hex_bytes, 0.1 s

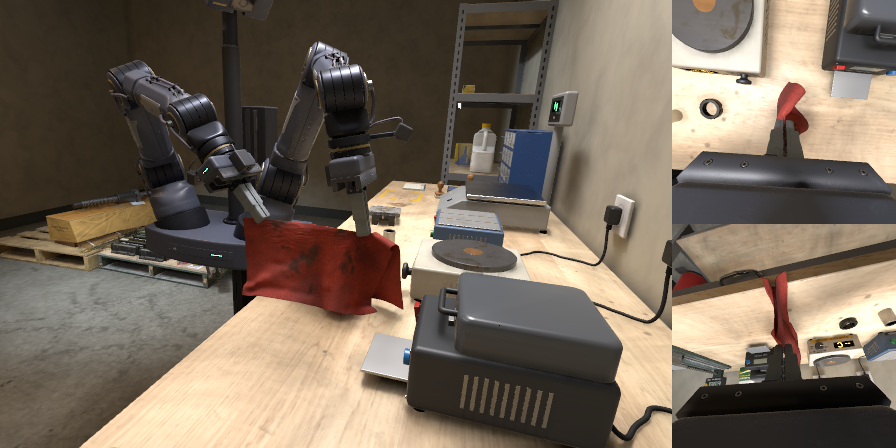R -132 174 673, 60 75 -27, 42 0 91, 2. L 52 176 615, 20 98 -6, -30 0 -95, 3. Camera 321, 1 27 96, 100 -3 0

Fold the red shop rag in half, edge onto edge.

7FD8C579E800800800F4E7F37377A8800800800F39
